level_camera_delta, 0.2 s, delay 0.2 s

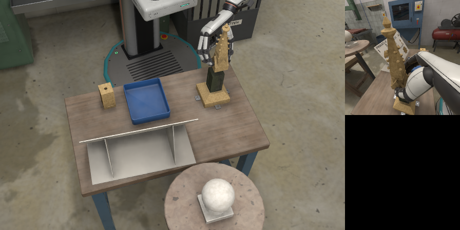R 211 1179 1071, 17 77 -61, -96 -1 -28, 52, tips 20 29 176, 33 102 178, 9 103 178, -14 60 80, -31 59 72. Base. Camera 1420, 2 83 56, 100 -2 0

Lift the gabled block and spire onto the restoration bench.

R533500433500506499485t505531492i498484497m500485496r500501499l500500500
